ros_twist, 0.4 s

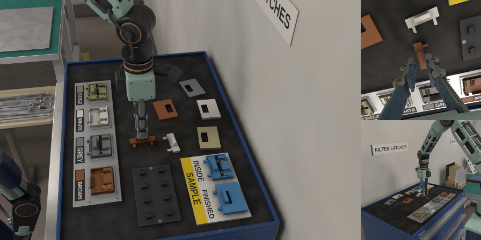R 505 -127 51, -1 0 -100, 2 -100 0, 20. Camera 454 -837 716, 15 73 -67, 98 -18 2

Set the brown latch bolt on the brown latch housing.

twist: {linear: {x: 0.001, y: 0.000, z: -0.036}, angular: {x: 0.00, y: 0.00, z: 0.00}}
gripper: {position: 0.020}
